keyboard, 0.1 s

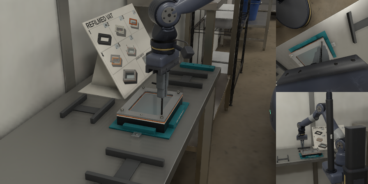R 64 394 887, -1 100 0, -51 0 -86, 4. Base. Camera 1382, 0 40 91, 100 1 0

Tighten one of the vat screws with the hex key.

> f4 w1 x4
